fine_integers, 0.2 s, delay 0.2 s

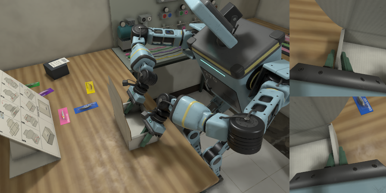R 586 -119 848, 59 -3 -80, -6 -100 -1, 9. L 601 102 852, 61 6 -79, -5 -99 -12, 22. Base. Camera 826 596 1550, -34 -69 -63, -90 44 -1
58615,-11903,84755,29678,-986,9794,920,60101,10231,85187,-28837,1357,-9690,2180,0,0,0

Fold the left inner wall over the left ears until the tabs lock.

58758,-11876,84658,29674,-991,9824,0,60298,10422,84944,-28814,1393,-9745,2106,1,2,2
